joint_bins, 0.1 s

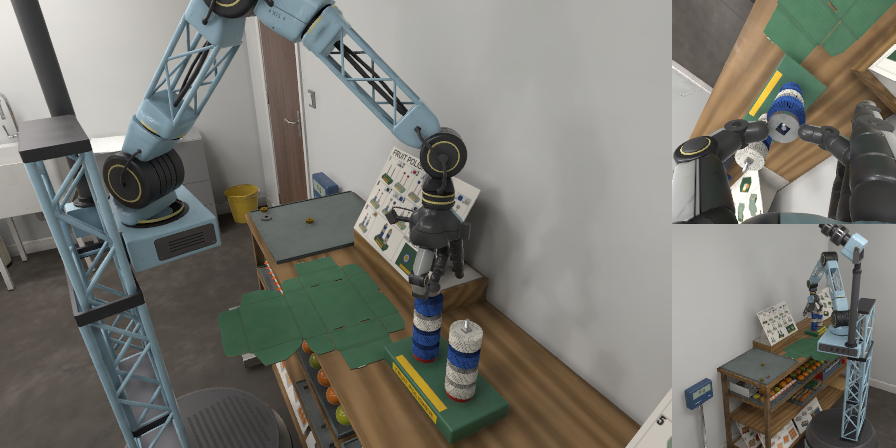R joints 54 36 2 99 -10 47 -69, 451 -561 225, -10 -6 -99, 91 40 -11, 35, tips 0 -31 158, 30 102 174, 0 27 160, -30 102 174. Torso joints 630. Base. Camera -86 -1053 740, 48 75 -45, 83 -56 -5

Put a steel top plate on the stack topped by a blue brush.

128 128 128 129 128 127 128 34 128 128 128 128 128 128 128 129 128 128 128 128 128 128 128 128
